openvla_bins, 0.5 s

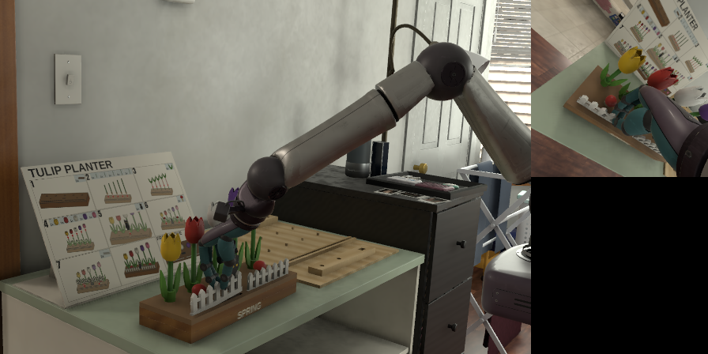R -85 199 1190, 5 98 21, -82 -8 57, 0, tips 15 40 124, 24 55 125, 6 55 125, -10 43 56, -22 42 51. Base. Camera 495, 5 -98 -17

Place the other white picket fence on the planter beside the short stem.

129 135 131 117 127 135 0 128 128 128 128 128 128 128 128 128 128 128 128 128 128 128 128 128 128
